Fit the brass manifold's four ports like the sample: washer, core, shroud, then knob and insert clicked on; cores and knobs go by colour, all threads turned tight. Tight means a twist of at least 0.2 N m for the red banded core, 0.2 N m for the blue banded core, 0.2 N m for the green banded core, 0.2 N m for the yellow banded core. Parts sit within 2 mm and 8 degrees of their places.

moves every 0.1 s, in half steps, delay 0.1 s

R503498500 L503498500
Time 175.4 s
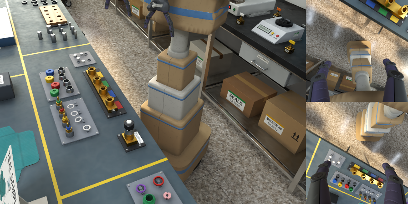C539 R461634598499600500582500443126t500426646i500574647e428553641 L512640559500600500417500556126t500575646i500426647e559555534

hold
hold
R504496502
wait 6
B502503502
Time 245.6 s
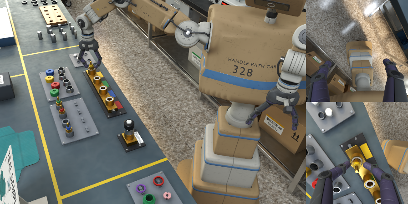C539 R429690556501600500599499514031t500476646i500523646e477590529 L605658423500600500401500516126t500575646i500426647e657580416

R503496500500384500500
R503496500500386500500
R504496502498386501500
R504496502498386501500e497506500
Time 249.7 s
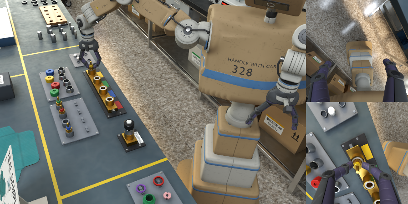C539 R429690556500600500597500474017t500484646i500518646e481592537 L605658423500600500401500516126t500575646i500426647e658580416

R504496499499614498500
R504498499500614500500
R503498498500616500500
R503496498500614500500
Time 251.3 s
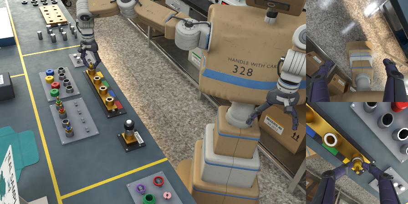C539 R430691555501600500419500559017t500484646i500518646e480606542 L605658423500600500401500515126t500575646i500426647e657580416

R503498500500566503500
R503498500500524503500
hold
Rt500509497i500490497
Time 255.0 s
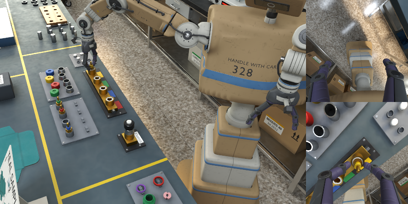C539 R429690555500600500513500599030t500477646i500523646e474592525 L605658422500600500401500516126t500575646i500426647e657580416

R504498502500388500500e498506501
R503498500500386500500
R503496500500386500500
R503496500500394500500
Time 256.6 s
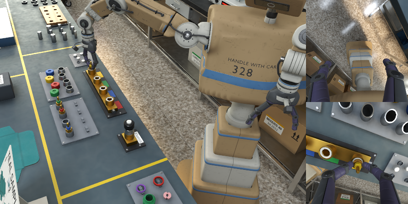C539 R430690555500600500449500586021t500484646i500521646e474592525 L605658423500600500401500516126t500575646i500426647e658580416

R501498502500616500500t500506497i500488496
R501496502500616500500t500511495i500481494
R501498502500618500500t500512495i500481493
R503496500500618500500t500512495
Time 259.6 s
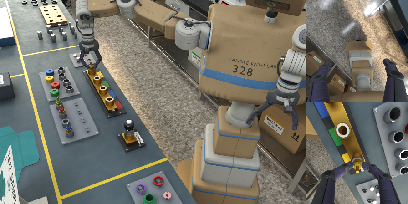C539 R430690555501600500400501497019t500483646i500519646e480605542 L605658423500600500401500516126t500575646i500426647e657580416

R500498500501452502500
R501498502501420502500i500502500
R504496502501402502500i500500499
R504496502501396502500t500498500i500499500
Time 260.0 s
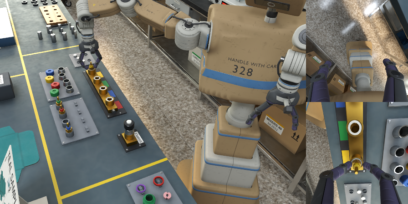C539 R429691555500600500416500446026t500479646i500522646e481602542 L605658422500600500401500515126t500575646i500426647e657580416

R503496500500396500500
R501496502500394500500
R501498502500394500500i500501500
R503498500500400500500t500499500i500501500
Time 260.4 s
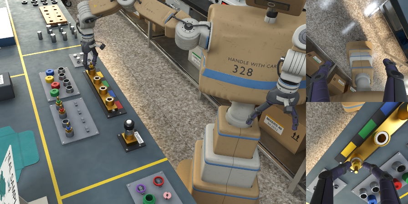C539 R429691555500600500472500404027t500478646i500521646e481598541 L605658423500600500401500516126t500575646i500426647e657580416

R503496500498440501500
R504496502i500501500
hold
hold
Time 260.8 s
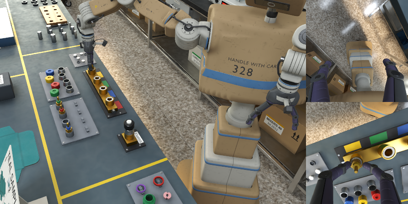C539 R430691555500600500508500400029t500477646i500522646e481596540 L605658423500600500401500516126t500575646i500426647e657580416

Rt500505500i500496500
hold
R503496500500504500500t500505500
R503496500500512500500t500499500i500496501
R502498499500544500500i500496501
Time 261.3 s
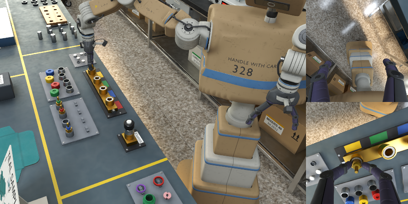C539 R430691555500600500505500400023t500480647i500519646e481596540 L605658423500600500401500516126t500575646i500426647e657580416

R503498500500580500500i500495500
R502498503500598500500i500494500
R504498502500604500500t500501499i500498499
R504498502500604500500t500512496i500483493
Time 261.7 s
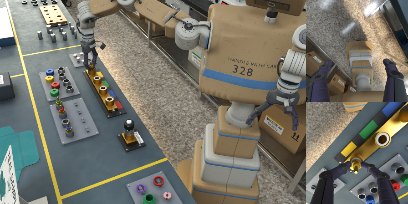C539 R429691555500600500447500415021t500478646i500515647e481600542 L605658422500600500401500515126t500575646i500426647e657580416

R502498503500604500500t500523490i500469483
R502498503500604500500t500530485i500458472
R502496503500598500500t500528486i500459473
R504496502500560500500
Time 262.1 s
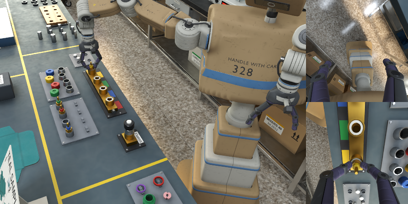C539 R429691555500600500403500478016t500481645i500514646e481605542 L605658423500600500401500516126t500575646i500426647e657580416

hold
R505496504500502500500
hold
R505496504500504500500
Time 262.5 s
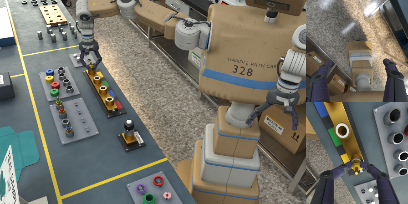C539 R429691555500600500400500495016t500481645i500514646e481606543 L605658422500600500401500516126t500575646i500426647e658580416

R505496504500514500500e498498497
R505496504500526500500
R505496504500532500500e495500494
R505496504500532500500
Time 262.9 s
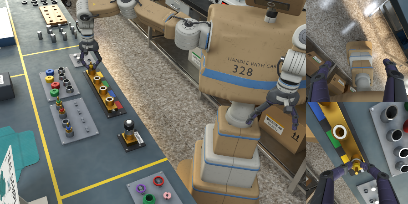C539 R429691555500600500400500505017t500481645i500515646e481605543 L605658422500600500401500515126t500575646i500426647e658580416

R505496504500522500500
hold
hold
R508496507502514499500e497494492
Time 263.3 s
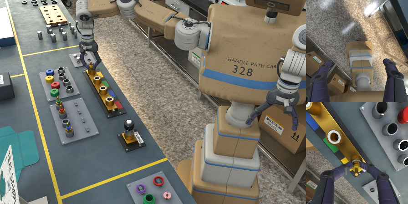C539 R429691554500600499402500521014t500483645i500514646e481606543 L605658422500600500401500515126t500575646i500426647e658580416

R508496507502530499500e498492494
R508494507502536499500
R509496508500538500500
R510496510500538500500t500523488i500461474
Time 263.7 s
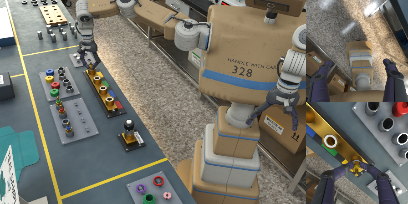C539 R428691554500600500409500541012t500484644i500513646e481605542 L605658422500600500401500515126t500575646i500426647e658580416

R510496510502538499500e496500495
R512496509502538499500e495500494
R513496510500538497500
R514496512500530497500
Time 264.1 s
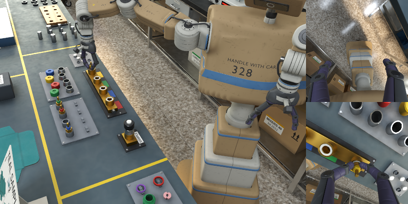C539 R428691554499600499423500563012t500485644i500513646e480606542 L605658422500600500401500515126t500575646i500426647e658580416

R516496511502520499500
R516496511502516499500t500524488
R516496511502516496500
R517496513502516496500
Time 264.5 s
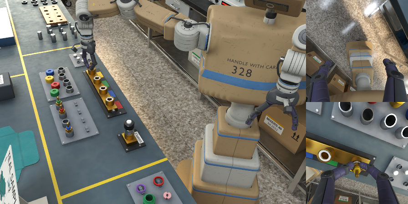C539 R428691554499600499432500574011t500485644i500513646e480606542 L605658422500600500401500515126t500575646i500426647e658580416

R517496513500514497500
R520496513500510497500
hold
Rt500522488i500460474
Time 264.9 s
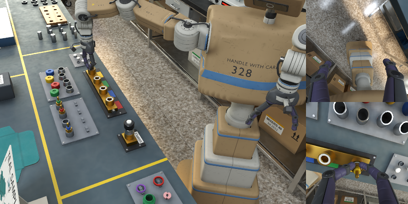C539 R427691554499600499438500578008t500488643i500513646e480607542 L605658422500600500401500515126t500575646i500426647e658580416

hold
R506496501500500500500
hold
hold
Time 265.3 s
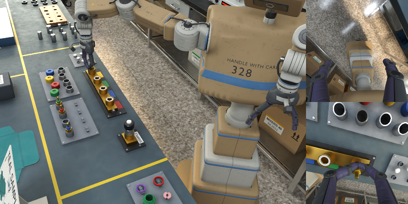C539 R426691553498600499438500579000t500495640i500505644e480607542 L605658423500600500401500516126t500575646i500426647e658580416

Rt500516492i500466477
R504496499500500500500
hold
Rt500516490i500466476
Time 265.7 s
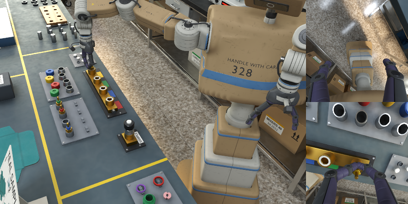C539 R426690553497600498439500579000t500495641i500505644e480607541 L605658423500600500401500516126t500575646i500426647e658580416

hold
R503498500500500500500i500467475
Rt500515490i500468476
Ri500469476
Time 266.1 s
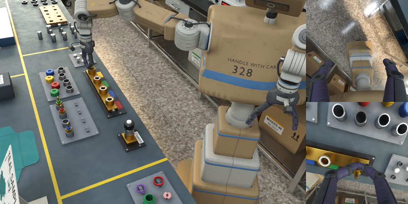C539 R426690553497600499439500579000t500495641i500504644e479607541 L605658423500600500401500516126t500575646i500426647e658580416

Rt500514489
Rt500513490i500470477
R510498503t500511491i500474480
R523498511502498496500t500499498i500492493
R528498514502496493500t500483504i500515503
R526498515504496495500t500476506i500525506
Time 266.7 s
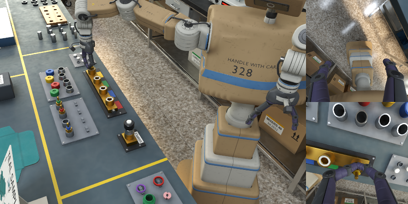C539 R426691553498600499437500578000t500493639i500505642e480607541 L604658422500600500401500515126t500575646i500426647e658580416

R525496517503478498500t500480506i500525506
R518498514502438499500t500491502i500521504
R505498504500406500500t500500501i500508501
R498498497500392500500i500499499
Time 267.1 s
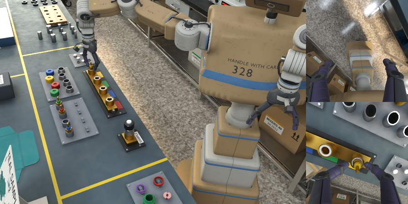C539 R430690556500600500422500562040t500471645i500528648e481605543 L605658423500600500401500516126t500575646i500426647e658580416

R499498496500390500500t500502501i500494499
R504498499500390500500t500502501
R504496502501388502500i500496499
R504496502501386502500t500502500
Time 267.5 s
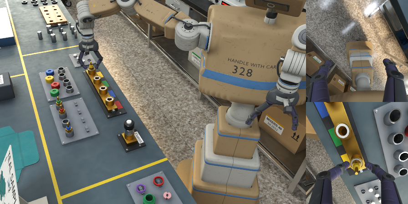C539 R429691555500600500401500484037t500474646i500527647e481600541 L605658422500600500401500516126t500575646i500426647e657580416

R503496500500388500500i500498500
R503496500500390500500
R503496500500410500500i500499500
R504496502500454500500t500501500i500499499
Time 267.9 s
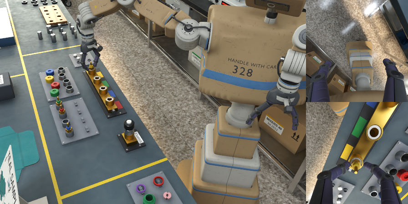C539 R429691555500600500447500415033t500475646i500524647e481595539 L605658423500600500401500515126t500575646i500426647e657580416

hold
R501498502498500501500i500499500
hold
R503496500
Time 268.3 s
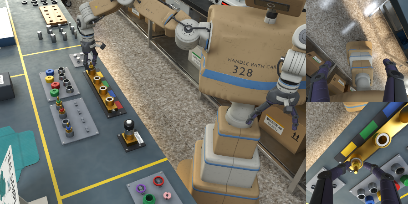C539 R429691555500600500466500406031t500476646i500523646e481595538 L605658423500600500401500516126t500575646i500426647e657580416

R503496500500500500500t500504500i500495500
Ri500495500
Rt500504500i500495500
Rt500499500i500495500
Rt500499500i500495500
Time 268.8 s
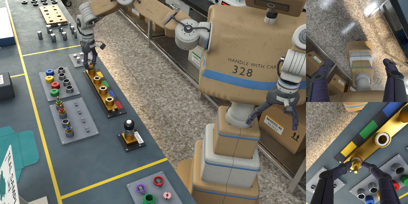C539 R429691555500600500466500406023t500479646i500519647e481595538 L605658423500600500401500515126t500575646i500426647e657580416

Ri500495500
Ri500495500
Rt500504499i500494498
Rt500516494i500478489
Rt500526488i500465478
R504496502500508500500t500529485i500461473
R504496502500522500500t500528486i500461474
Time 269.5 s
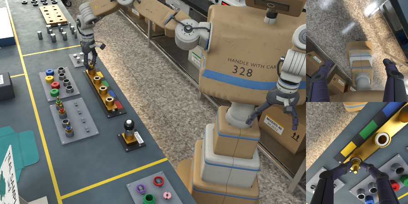C539 R429691555500600500465500406016t500481645i500513646e481595539 L605658423500600500401500516126t500575646i500426647e658580416

R504496502500532500500
R504496502500536500500
R504496502500538500500
R504496502500540500500
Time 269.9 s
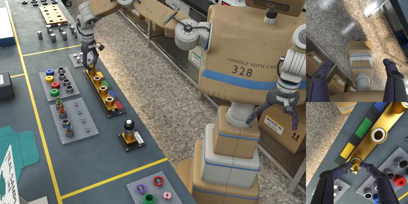C539 R429691555500600500445500417015t500481645i500513646e481596539 L605658423500600500401500516126t500575646i500426647e658580416

R504496502500534500500
R503496500500496500500
R503496500500484500500
hold
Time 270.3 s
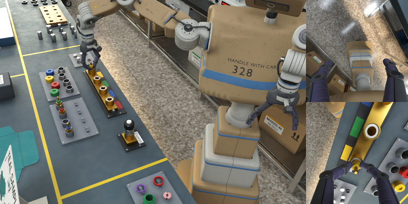C539 R429691555500600500438500422016t500481645i500513646e481596539 L605658423500600500401500516126t500575646i500426647e658580416

hold
hold
R502496503500510500500
R501496502500518500500
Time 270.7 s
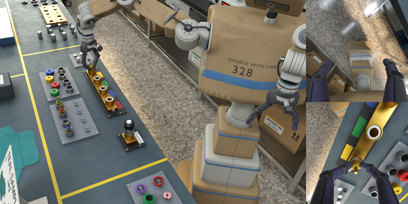C539 R429691555501600500437500423016t500481645i500513646e481597539 L605658423500600500401500516126t500575646i500426647e658580416

R501496502500522500500
R504496502500520500500
R503496500500498500500
hold
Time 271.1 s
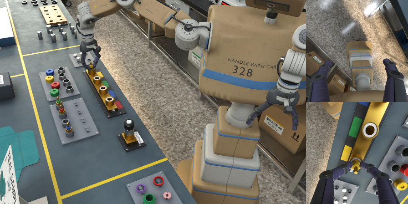C539 R429691555501600500432500427016t500481645i500513646e481597539 L605658423500600500401500516126t500575646i500426647e657580416

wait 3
Rt500524489i500466480
Rt500511496i500484493
Rt500499500i500501500
R503494500t500497500i500503500
R503486500500502503500t500496500i500504500
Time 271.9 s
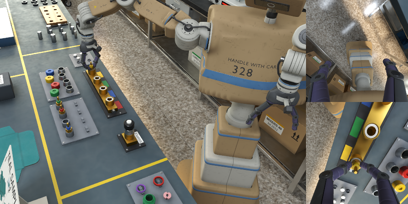C539 R429691555501600500433500426019t500479645i500515646e481597539 L605658423500600500401500515126t500575646i500426647e658580416

R504476502t500493500i500510500
R504464502
R502456499500496500500t500499500
R497448485500476500500
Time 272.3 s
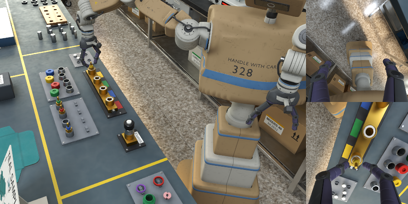C539 R429685555500600500432500426035t500472646i500523646e482594540 L605658423500600500401500516126t500575646i500426647e658580416

R490444470500452500500
R480454440500430500500
R468466409500412500500
R460484393500408500500t500500501
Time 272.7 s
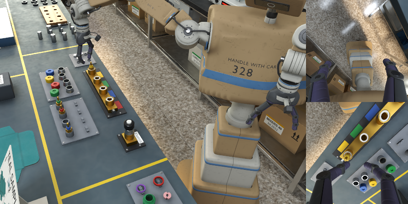C539 R424674542500600500478500402034t500474645i500525646e480585530 L605658423500600500401500515126t500575646i500426647e657580416

R460498385500408500500
R459508384500406500500
R459514384498404501500
R460520388498406501500
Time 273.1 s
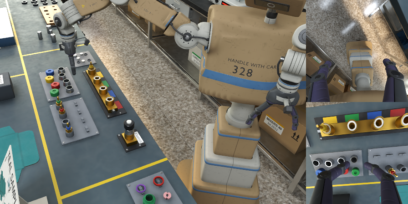C539 R414676516500600501548500412034t500474646i500525646e473586513 L605658422500600500401500516126t500575646i500426647e657580416

R460522393498406501500
R465526406498404501500
R473524426498408501500
R482520451498424501500
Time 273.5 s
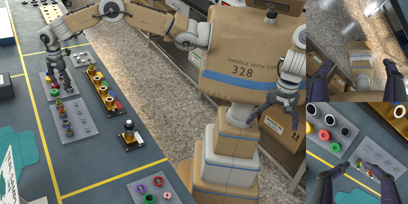C539 R406682495501600501594499465034t500474646i500525646e468596497 L605658422500600500401500516126t500575646i500426647e658580416

R491516472497442502500
R497512485497466502500
R500508497
hold
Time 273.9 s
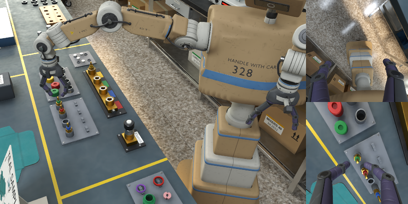C539 R404686491500600500600500493034t500474646i500525646e467600495 L605658423500600500401500516126t500575646i500426647e658580416

R504498502498500501500
hold
hold
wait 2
R505494504
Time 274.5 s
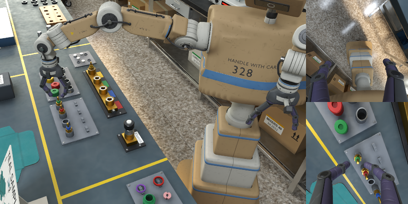C539 R404687491500600500600500493034t500474646i500525646e467600495 L605658422500600500401500515126t500575646i500426647e658580416

hold
R505494504
hold
hold
R507514502
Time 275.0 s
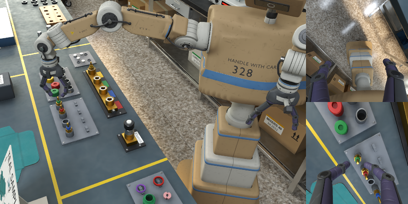C539 R404686491500600500600500493034t500474646i500525646e467599495 L605658422500600500401500516126t500575646i500426647e658580416

R510532500500498500500
R508538501
R504534502
R505524504
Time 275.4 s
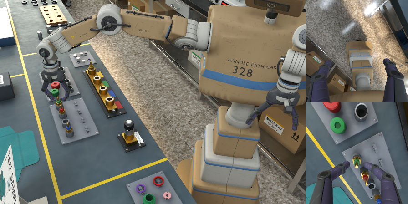C539 R405693491500600500600500493034t500474646i500525646e466603495 L605658422500600500401500516126t500575646i500426647e658580416

R505512504500500500500
R506504501
hold
hold
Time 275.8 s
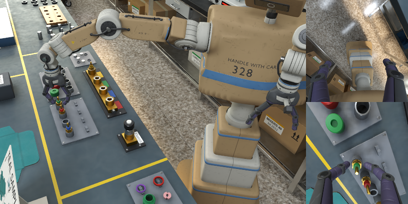C539 R405697491501600500600499493034t500474646i500525646e465607495 L605658423500600500401500516126t500575646i500426647e658580416

R505494504
hold
Rt500506500i500495500
hold
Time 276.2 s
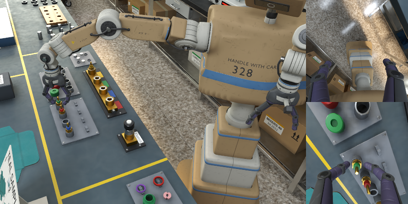C539 R405697491500600500600500493034t500474646i500525646e465606495 L605658423500600500401500515126t500575646i500426647e658580416

Rt500506500
Rt500506500i500495500
Rt500506500i500495500
Rt500506499i500495500
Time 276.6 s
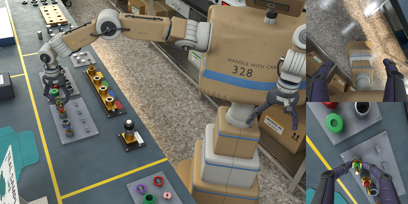C539 R405697491500600500600500493019t500483647i500519647e465606495 L605658422500600500401500516126t500575646i500426647e658580416

Rt500502499i500499499
Rt500508497i500490496
Rt500514494i500481492
Rt500517492i500476489
hold
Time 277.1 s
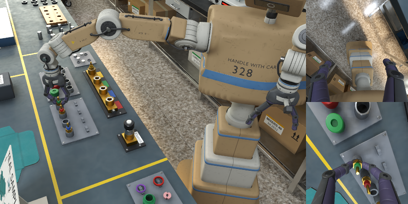C539 R405697491500600500600500493017t500484646i500518646e465606495 L605658422500600500401500516126t500575646i500426647e658580416

R507486502t500516493
R507476502i500476490
R507466502
R508462504500494500500
